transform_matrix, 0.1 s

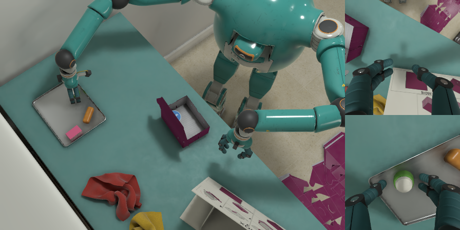R 520 -589 24, 4 -2 -100, 75 66 2, 69, tips 0 -43 145, 12 43 146, -12 42 147. L 527 95 133, 9 -1 -100, 7 100 0, 40, tips 0 29 145, 12 -28 147, -12 -28 146. Base. Camera 1135 68 1624, -39 -14 -91, -42 91 4
right matrix: -0.661 0.749 0.044 0.520 0.749 0.663 -0.023 -0.589 -0.047 0.018 -0.999 0.024; gripper: 0.069; thumb: 0.000 -0.043 0.145; index: 0.012 0.043 0.146; middle: -0.012 0.042 0.147
left matrix: -0.993 0.072 0.094 0.527 0.072 0.997 -0.007 0.095 -0.094 -0.001 -0.996 0.133; gripper: 0.040; thumb: 0.000 0.029 0.145; index: 0.012 -0.028 0.147; middle: -0.012 -0.028 0.146
base: 0.000 0.000 0.000

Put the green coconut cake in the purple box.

right matrix: -0.661 0.749 0.046 0.521 0.749 0.663 -0.024 -0.589 -0.048 0.018 -0.999 0.023; middle: -0.012 0.042 0.146
left thumb: 0.000 0.029 0.146; middle: -0.012 -0.028 0.147
